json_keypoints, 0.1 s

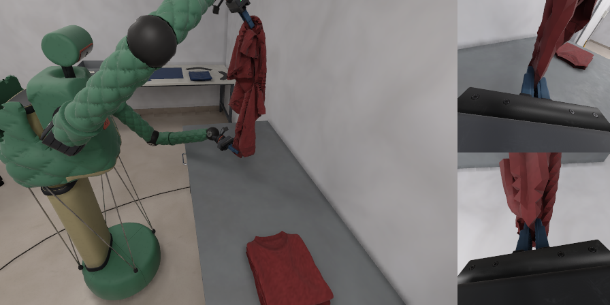R 821 -22 1688, 65 0 -76, -15 98 -13, 8. L 830 20 996, 62 -76 -20, -77 -63 0, 3. Base. Camera 488 -1086 1814, 20 79 -58, 98 -21 5
{"right": {"points": [743.5, -22.3, 1780.1, 823.1, -35.8, 1690.2, 818.9, -8.7, 1686.7]}, "left": {"points": [755.9, 111.2, 1019.6, 821.5, 12.8, 996.1, 839.3, 27.3, 996.1]}, "base": [0.0, 0.0, 0.000]}

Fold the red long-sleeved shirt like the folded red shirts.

{"right": {"points": [743.6, -30.2, 1778.0, 822.5, -41.7, 1687.4, 818.7, -17.2, 1684.4]}, "left": {"points": [755.7, 118.8, 1026.2, 819.7, 19.8, 1000.6, 838.7, 35.1, 1000.7]}}
